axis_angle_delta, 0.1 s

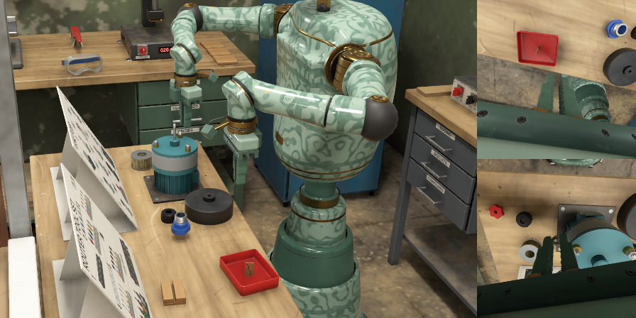R 407 -107 172, 0 -1 -100, -28 96 -1, 12. L 393 385 241, 0 0 -100, 3 -100 0, 10. Base. Camera 822 1706 979, -27 -85 -45, -96 29 4

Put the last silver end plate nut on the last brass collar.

right position: 1.3 1.9 1.0; rotation: 0.03 0.01 1.00 24.5; gripper: 0.0
left position: 0.0 0.0 0.0; gripper: 1.0
base: 0.0 0.0 0.0
